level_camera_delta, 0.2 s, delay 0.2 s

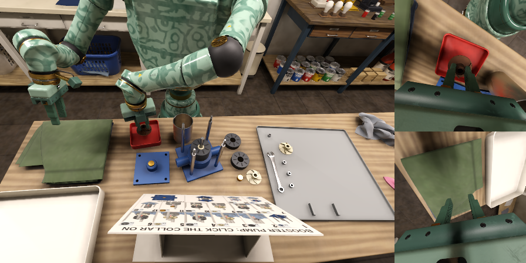R -413 488 387, -7 94 -33, 11 -33 -94, 38. L -168 589 444, 0 100 1, 93 -1 37, 21. Base. Camera 660, 6 81 59, 100 -8 0

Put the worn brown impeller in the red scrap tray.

R500500500 L500538501500500500479
